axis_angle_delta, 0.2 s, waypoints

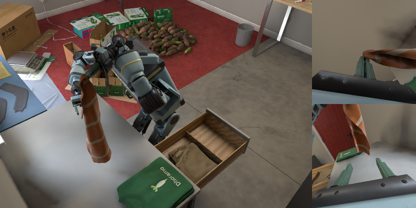R 410 -48 360, 18 98 -12, 98 -18 -1, 69. L 437 247 830, 90 36 -24, -23 -8 -97, 4. Base. Camera 741 1213 1558, -42 -61 -68, -83 55 2

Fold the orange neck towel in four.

right position: 0.6 0.6 -0.1; rotation: -0.19 0.07 -0.98 2.6
left position: 1.6 -0.7 0.0; rotation: 0.03 0.01 1.00 3.8; gripper: 0.0
base: 0.0 0.0 0.0
